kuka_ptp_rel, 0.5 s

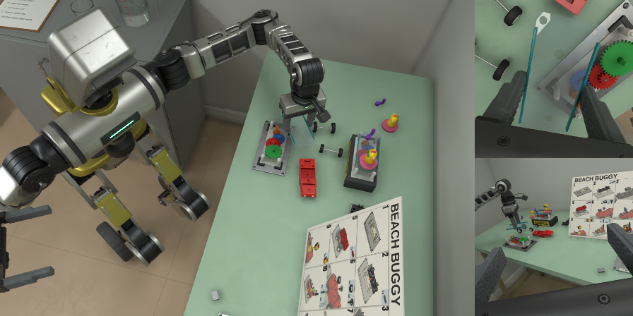R joints -3 67 57 123 -42 67 -24, 308 -276 311, 48 87 -7, 87 -48 4, 110. L joints 106 74 -87 104 -81 107 1, 393 376 90, 0 0 -100, -51 -86 -1, 58. Torso joints 230. Base. Camera 718 -197 961, -37 37 -85, 72 69 -1

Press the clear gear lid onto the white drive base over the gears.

R: PTP_REL {A1 0.04, A2 0.09, A3 -0.01, A4 -0.05, A5 0.04, A6 -0.02, A7 0.03}
L: PTP_REL {A1 0.87, A2 -0.43, A3 -1.25, A4 11.01, A5 2.95, A6 -2.55, A7 -14.01}
L: GRIP(48.0)
